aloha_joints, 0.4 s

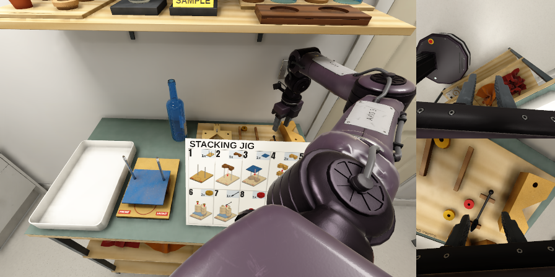R joints 103 96 -112 58 -82 4 73, 267 -720 966, 0 0 -100, -35 -94 0, 52. L joints 126 55 -130 121 -71 12 -119, 409 248 1032, 0 0 -100, 100 0 0, 30. Torso joints 800. Base. Head -49 46. Camera 106 -63 1512, 45 -52 -72, -75 -66 0
[2.196, 0.961, -2.272, 2.114, -1.244, 0.207, -2.077, 0.27, 1.806, 1.680, -1.955, 1.012, -1.429, 0.062, 1.272, 0.47, 0.800, 0.000, 0.000, 0.000, -0.855, 0.802]

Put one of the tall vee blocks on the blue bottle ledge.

[2.197, 0.963, -2.273, 2.114, -1.244, 0.206, -2.079, 0.27, 1.579, 1.473, -2.113, 0.556, -1.266, 0.449, 1.513, 0.47, 0.800, 0.000, 0.000, 0.000, -0.854, 0.802]
